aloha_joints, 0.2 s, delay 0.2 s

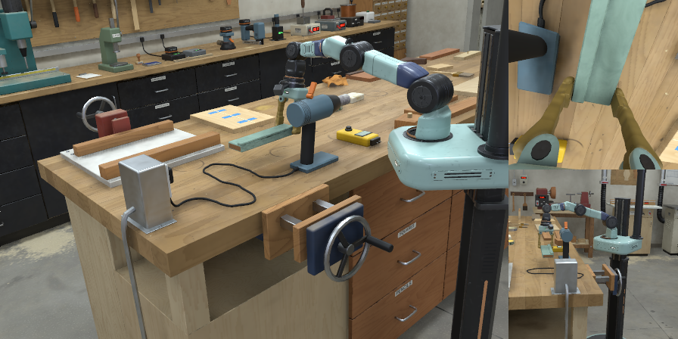R joints 40 62 35 12 80 93, 413 -236 990, 17 12 -98, 71 -70 3, 59. Torso joints 771. Camera 368 1187 1425, 10 -92 -37, -99 -8 -7
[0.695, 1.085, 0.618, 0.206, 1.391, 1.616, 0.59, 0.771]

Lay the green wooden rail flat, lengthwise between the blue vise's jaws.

[0.611, 1.048, 0.651, 0.201, 1.347, 1.695, 0.49, 0.771]
